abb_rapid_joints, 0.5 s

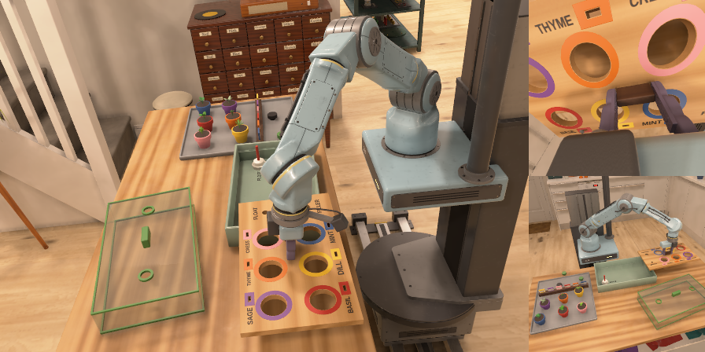R joints -48 48 12 70 -34 71 41, 441 517 115, 7 1 -100, 3 -100 -1, 43. Torso joints 468. Base. Camera 433 1175 760, 5 -82 -57, -99 2 -11
MoveAbsJ [-48.1,48.5,12.3,69.6,-34.0,71.2,41.4], vmax, fine, tool0;
g_MoveTo 43.5;
Set_torso [468.2];
Set_base [0.0,0.0,0.0];

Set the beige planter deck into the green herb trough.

MoveAbsJ [-37.4,35.9,12.7,92.7,-29.2,58.5,39.8], vmax, fine, tool0;
g_MoveTo 30.3;
Set_base [0.0,0.1,0.0];
